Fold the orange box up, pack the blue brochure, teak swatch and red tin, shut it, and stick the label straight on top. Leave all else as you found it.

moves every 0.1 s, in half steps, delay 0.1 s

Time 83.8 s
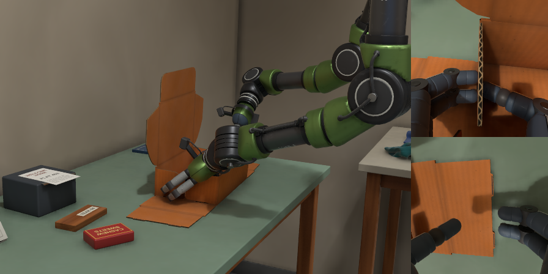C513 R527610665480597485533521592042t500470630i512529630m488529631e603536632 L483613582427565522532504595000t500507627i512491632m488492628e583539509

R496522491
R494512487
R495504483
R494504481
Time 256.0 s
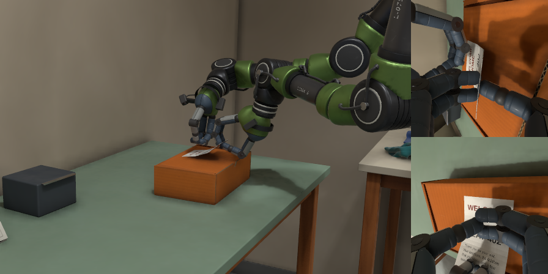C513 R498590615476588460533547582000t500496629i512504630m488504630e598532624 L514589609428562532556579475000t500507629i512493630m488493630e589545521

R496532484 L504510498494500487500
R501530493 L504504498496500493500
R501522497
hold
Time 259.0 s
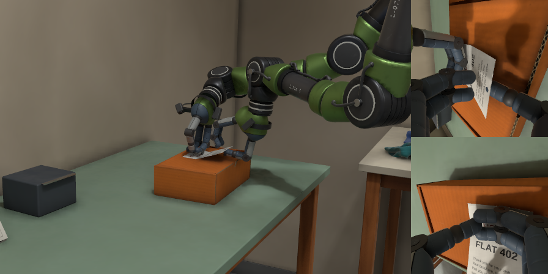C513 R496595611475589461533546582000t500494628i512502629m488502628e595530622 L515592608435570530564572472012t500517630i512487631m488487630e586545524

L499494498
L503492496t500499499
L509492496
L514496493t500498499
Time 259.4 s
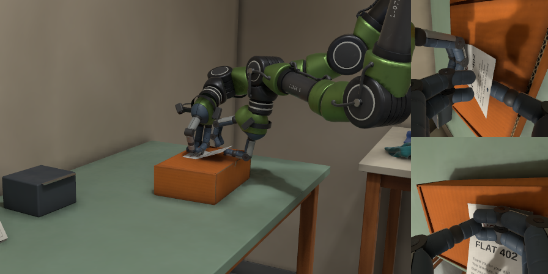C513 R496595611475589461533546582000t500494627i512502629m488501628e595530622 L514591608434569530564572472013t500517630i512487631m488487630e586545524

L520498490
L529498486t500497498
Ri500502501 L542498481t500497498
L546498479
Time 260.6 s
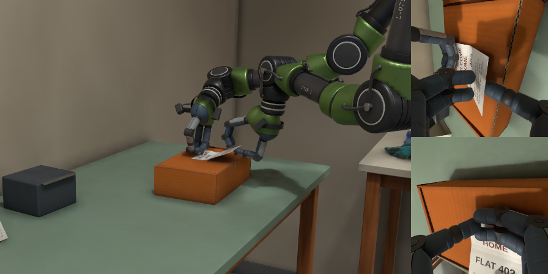C513 R496595611475588460533546582000t500493628i512502628m488501627e595530622 L521591605434570530564572472009t500513629i512487631m488487630e590546519

R505494497498498501500 L569474437t500501500
R507478496 L570460411t500501501
R526468489 L557448391
R543466483498498501500t500501500m500502502 L547440378
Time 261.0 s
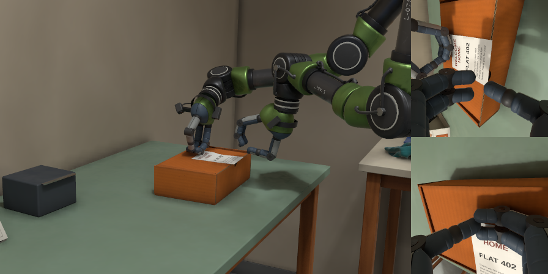C513 R496595610476588460533546582000t500493628i512503629m488504629e595531622 L530588597435570530564572472010t500514628i512487631m488487630e596547510

R552484479t500505498i500497499m500497499 L539440380
R547506479t500509494i500494497m500493496 L531446393
R531524487t500510493i500493496m500491495 L521464427
R514532493t500504497i500496498m500495498
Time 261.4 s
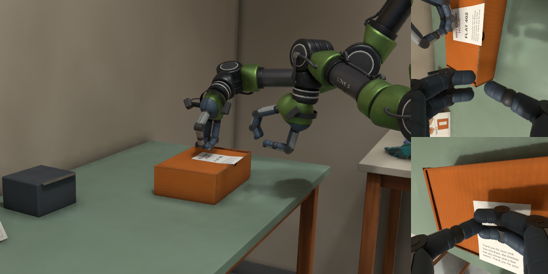C513 R503591608476588460532547582000t500495627i512502629m488504630e604536620 L537578578435570530564572472010t500514629i512487631m488487630e605545494

R506526499t500499500i500499500m500500501 L503492487
R503514501t500497502i500502501m500502501 L501498497
R503492501t500497502i500502501
R505478497m500503501
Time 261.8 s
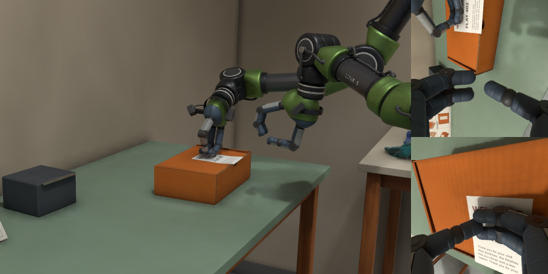C513 R505595607476588459532547582000t500494627i512502629m488502629e605536619 L538576574435570530564572472010t500514629i512487631m488487630e607545491

R524468490
R542468481
R552488479t500501500
R547508479t500504497i500497498m500496498
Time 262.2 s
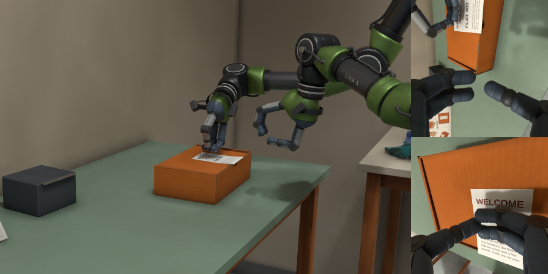C513 R507592606476588459532547582000t500493628i512503630m488505630e608538618 L538576574435570530564572472010t500514629i512487631m488487630e607545490

R531526487t500508494i500493496m500493496
R516532492t500508494
R505524497t500503499i500497499m500497499
R502510499t500498502i500501501m500501501
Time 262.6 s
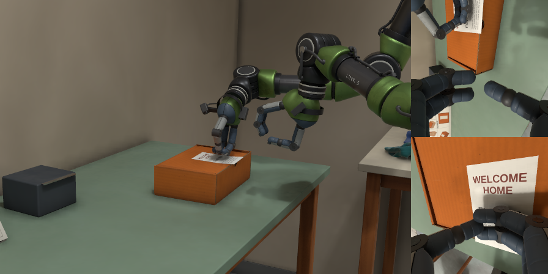C513 R513594603476588459532547582000t500496625i512501629m488502628e614541616 L538576574435570530564572472010t500514629i512487631m488487630e607545491

R502482499i500502501m500502501
R502462499m500502501
R502460499
hold
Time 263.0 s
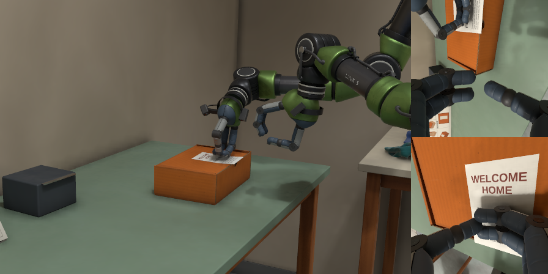C513 R513593603476588459532547582000t500494627i512503630m488504630e614541616 L538576574435570530564572472010t500514629i512487631m488487630e607545491

hold
Ri500499500m500499500
hold
hold
hold
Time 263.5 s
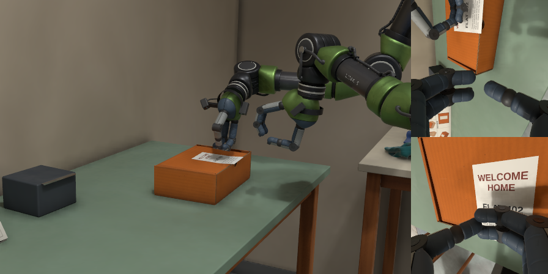C513 R513590603476588459532547582000t500494628i512503630m488504630e615541616 L538576574435570530564572472010t500514629i512487631m488487630e607545491

Rt500501501
L504500498
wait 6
R509472509 L510484475t500503500i500497500m500497500
R519446520t500495501i500505500m500504500 L517470449t500512500i500489500m500489500
R540426540t500483502i500516501m500514501 L528454417t500518500i500482500m500482500
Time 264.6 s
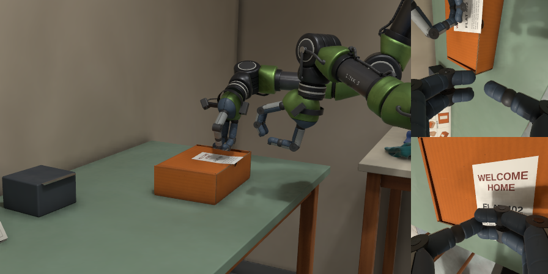C513 R513590603476588459532547582000t500495628i512503630m488504630e615541616 L538576573435570530564572472011t500514629i512487631m488487630e608544490

R566424556t500478501i500521500m500525500 L532446399
R589432572t500477500i500523500 L530452411t500509500i500490500
R604444582i500516500m500517500 L521466438m500496500
R610452586i500510500 L511482468
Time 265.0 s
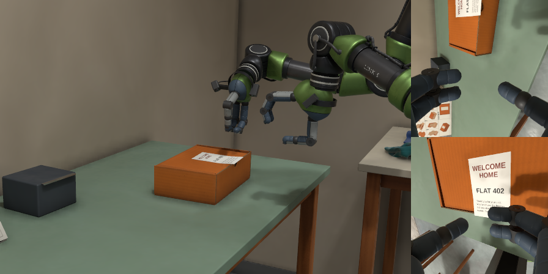C513 R522578611475588459532547582030t500475630i512521631m488523631e621543616 L543568559435570530564572472044t500531629i512470631m488470630e617540480

R611456588 L504492487
R606460583
R596466575
R568476551
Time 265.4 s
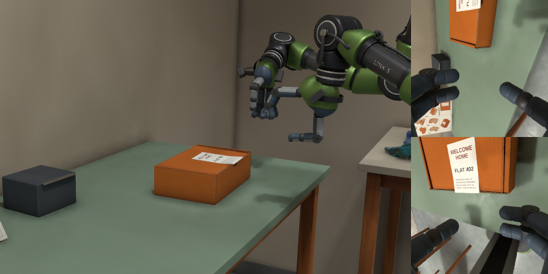C513 R539571625475588459532547582047t500467629i512531631m488531631e630545617 L544566555435570530564572472046t500532629i512469631m488469630e620539478

Rt500501500
hold
hold
hold
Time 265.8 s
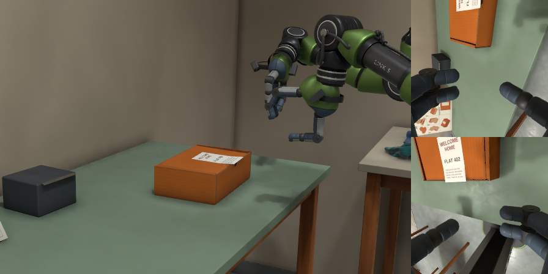C513 R547568632475588459532547582046t500468629i512531631m488531631e633545617 L544566555435570530564572472046t500532629i512469631m488469630e620539478

R470514497496512487500t500504500i500496500m500496500 L496520531t500496500i500504500m500504500
R437528495492526475500t500512500i500488500m500488500 L490540565500498500500t500488500i500512500m500512500
R410542494489536465500i500488500m500488500 L484558593i500512500
R400548492489540461500t500512500i500488500m500488500 L480564604499498498500t500488500i500512500m500512500
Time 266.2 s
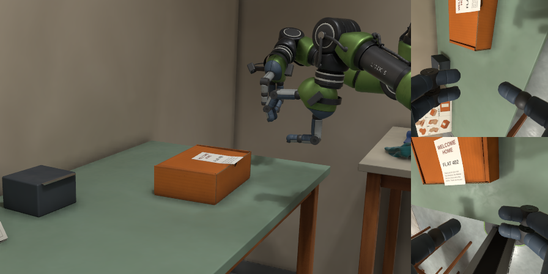C513 R544569632478588459539547580039t500472629i512528631m488528631e630545618 L543568559434570529564572472039t500528629i512472631m488472630e617540480

R397550491489542461500t500512500i500488500m500488500 L479566606499498498500t500499500i500501500m500501500
R399550490489542461500t500503499i500498499m500498499 L483564605499498498500t500497499i500503499m500503499
R403552488490542462500t500502500i500497500m500497500 L485564604t500500501i500501500m500501500
R411558488492538466500t500502499i500498499m500498499 L485564604500498500500t500497499i500503499m500503499
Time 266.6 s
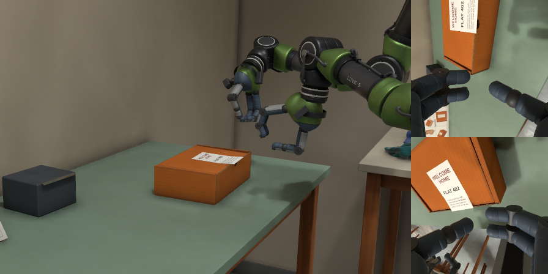C513 R527578630489589457565539565012t500485629i512515631m488515631e619541622 L539579576434570528565571473022t500520629i512481631m488481630e606545491

R431564487494530474500t500507497i500494498m500494498 L483564605t500496498i500504499m500503499
R453566486496520484500t500501500i500499500m500499500 L477564601501498497500t500499500i500501500m500500501
R474558488t500504498i500496499m500496499 L465558587501498497500t500498500i500501500m500501500
R487548488t500500502i500499501m500499501 L452552569t500499502i500501501m500502501
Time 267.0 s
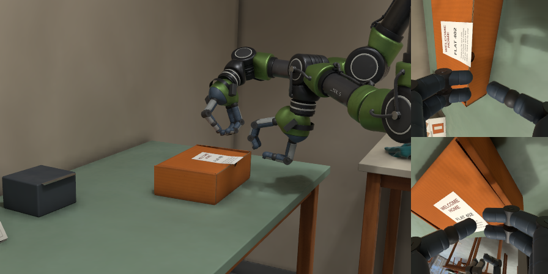C513 R515588629497589454581530551006t500489627i512512630m488512629e609537625 L536590593434570526565571473015t500516628i512484630m488484630e598547505

R496538491500502500500t500503499i500498499m500498499 L447538546t500499500i500501500m500501500
R498530492t500499502i500500501m500500501 L450524529t500500501m500502501
R500520496 L461512520i500501500m500501500
L467504514
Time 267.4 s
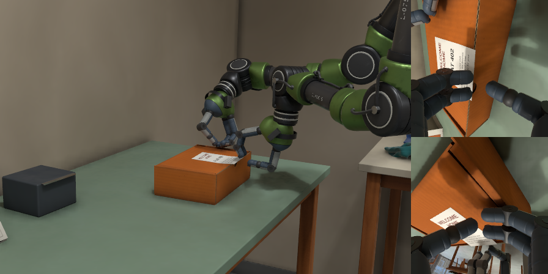C513 R513595627497588453582529549004t500490628i512510629m488510630e607536625 L528597602434571526566571474014t500516629i512485630m488485630e593546515

L478498509
Ri500501502 L487492504
Ri500502503 L494488501
R500510496 L497486499
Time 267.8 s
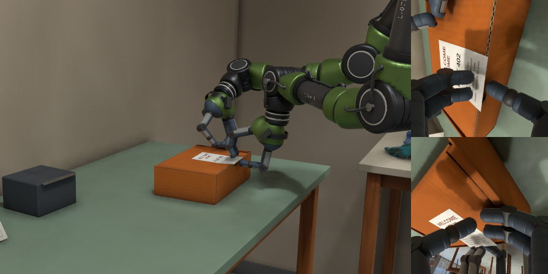C513 R513595627497589454583528549005t500488629i512509629m488511631e606536625 L524597604434571526566571474014t500516630i512485630m488485631e591546519

L500484500
Ri500502503 L498484501
Ri500502503 L496486502
L494488501
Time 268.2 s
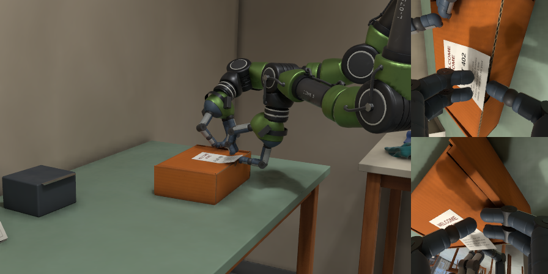C513 R513595627497589455583528549005t500488629i512510630m488511631e606536625 L524595604435571526566571474014t500516630i512485630m488485631e590546519

Ri500502504 L492492502
L488496504
L487498504
Ri500502503 L487498504
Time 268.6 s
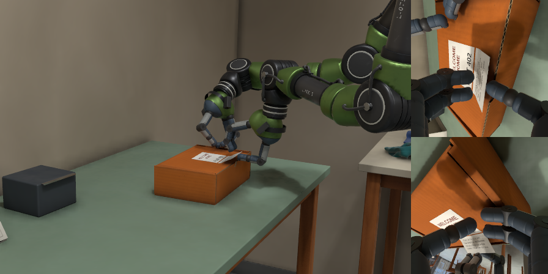C513 R513595627497589455583528549005t500488629i512510631m488511631e606536625 L523594605434571526566571474014t500516630i512485630m488485631e590546520

hold
hold
Ri500503503
hold
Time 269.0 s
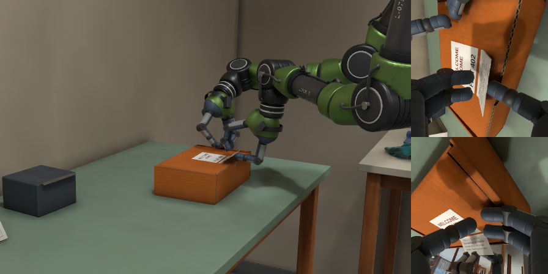C513 R513595627497589455583528549005t500488629i512510631m488511631e606536625 L521593605434571526566571474014t500516630i512485630m488485631e589545521

hold
L500500500
hold
Ri500503502 L498500501
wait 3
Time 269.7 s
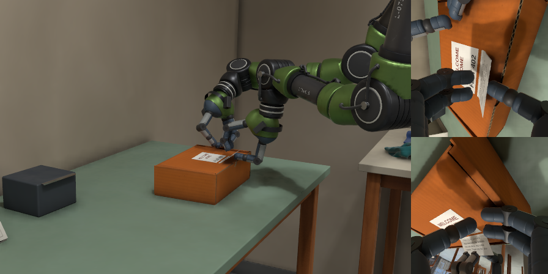C513 R513595627497589455583528549006t500488629i512510631m488511631e606536625 L521593606434571526566571474014t500516630i512485630m488485631e589545521

Lt500496500i500504500m500504500
Lt500495500i500505500m500505500
Lt500495500m500505500
Lt500495500i500505500m500505500
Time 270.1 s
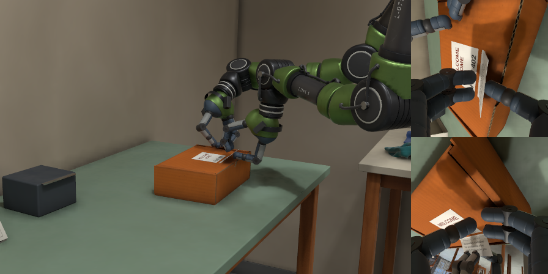C513 R513595627497589455583528549006t500488629i512510631m488511631e606536625 L521593606434571526566571474007t500513630i512489630m488489631e589545521

Lt500495500i500505500m500505500
Lt500495500i500505500m500505500
Ri500502503 Lt500499500i500501500m500501500
Lt500497497i500502498m500502498
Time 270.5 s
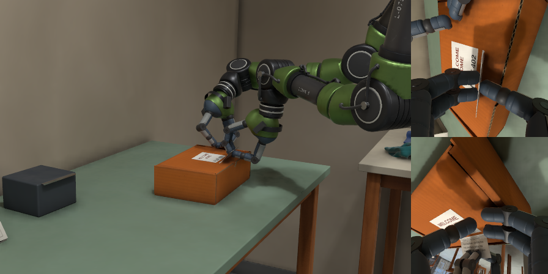C513 R513595627497589455583528549006t500488629i512510630m488511631e606536625 L521593606434571526566571474000t500508630i512493631m488493631e589545521

Lt500494495i500504497m500504497
Lt500492494i500505496m500506496
Li500505497m500505497
hold
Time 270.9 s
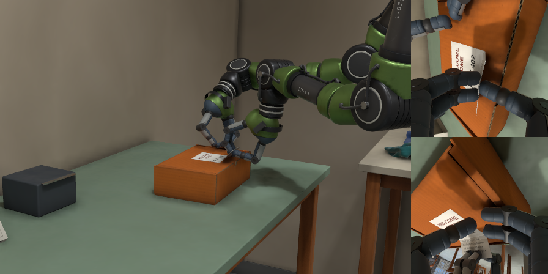C513 R513595627497589455583528549006t500488629i512510631m488511631e606536625 L521593606434571526566571474000t500507628i512493630m488493630e589545521

Li500505498
Lm500505498
hold
hold
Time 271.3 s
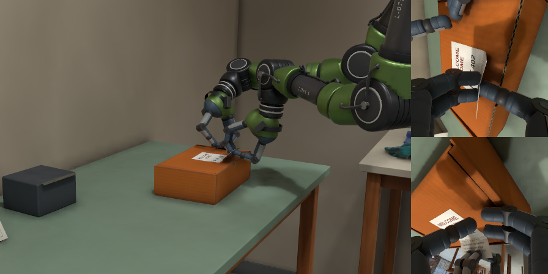C513 R513595627497589455583528549006t500488629i512510631m488511631e606536625 L521593606434571526566571474000t500507628i512494629m488494630e589545521

L500494500502504504500
Ri500503503 L500486500502506508500
L500482500504506513500t500494497
L498480501506504517500
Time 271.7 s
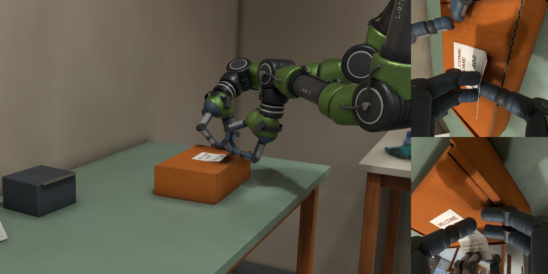C513 R513595627497589455583528549006t500488629i512510631m488511631e606536625 L521592606433569528564572473000t500507628i512494630m488494630e589546520

L496482502510502520500
L496484502509502518500
L496488502506500513500
L498494501504500507500
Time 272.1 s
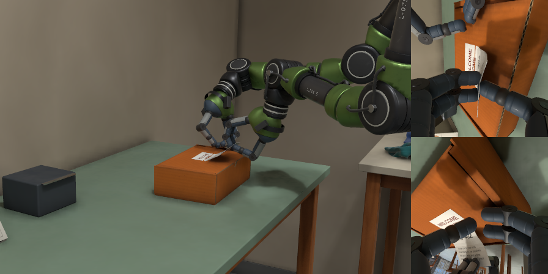C513 R513595627497589455583528549006t500488629i512510631m488511631e606536625 L520589606427561532556579476000t500507629i512494630m488494630e591546517

hold
hold
hold
L498494501503500505500
L495488503505500511500
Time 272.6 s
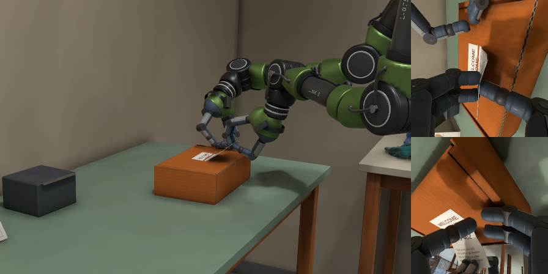C513 R513595627497589455583528549006t500488629i512510631m488511631e606536625 L520589606426559532554581476000t500507629i512494630m488494630e592546516

L491482504506500517500
L489480505507500519500
Ri500502503 L489478505506500517500
L489478505507500514500t500493496i500506497m500505497
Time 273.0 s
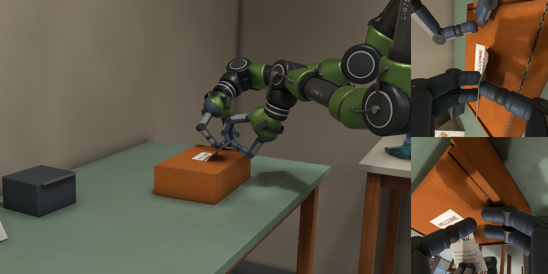C513 R513595627497589455583528549006t500488629i512511631m488511631e606536625 L518587607422552534548585479000t500507629i512494630m488494630e593546515

L491478504505500511500
L491478504504500509500
L491476504504500509500
L492476502504500507500
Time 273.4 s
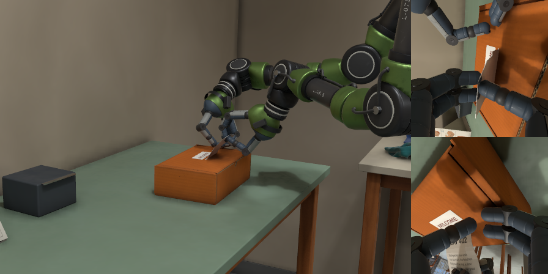C513 R513595627497589455583528549006t500488629i512510631m488511631e606536625 L516584608419546536542589482000t500506629i512494631m488494630e593546514

L492478502503500505500
L492476502
L492476502
Ri500503503 L492476502
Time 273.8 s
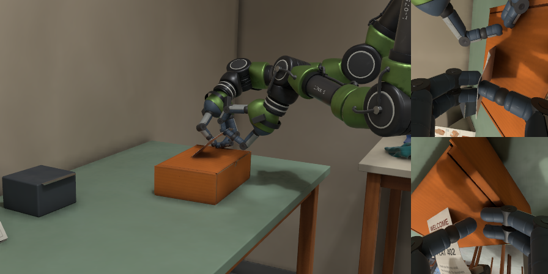C513 R513595627497589455583528549005t500488629i512510631m488511631e606536625 L515579608417543537539590483000t500506629i512494631m488494630e593546514

L494482501
L496486500i500507496m500506497
hold
hold
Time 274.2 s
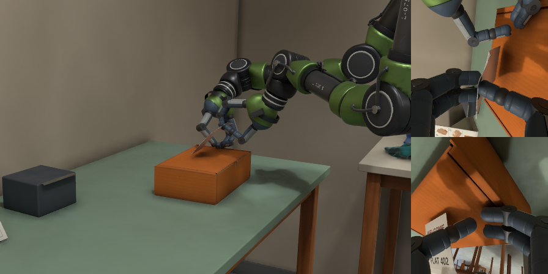C513 R513595627497589455583528549005t500488629i512510631m488511631e606536625 L514576609417542537539591483000t500506629i512494631m488494630e593546515

hold
Ri500503503
hold
hold
